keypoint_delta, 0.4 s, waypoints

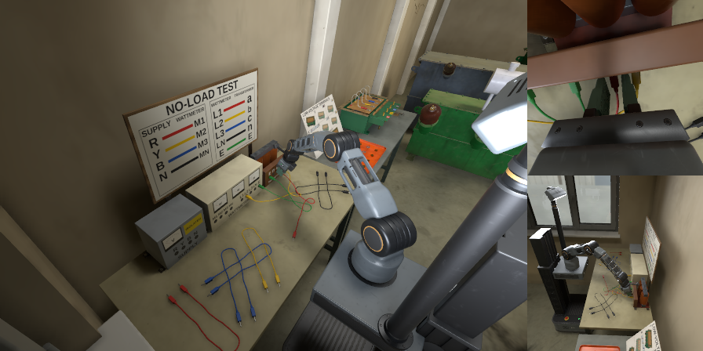R 108 808 1058, -30 93 23, 62 0 79, 22. Base. Camera 872, 1 62 78, 100 -2 0

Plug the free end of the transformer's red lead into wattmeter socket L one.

R522464476498500493493500497 B500500500
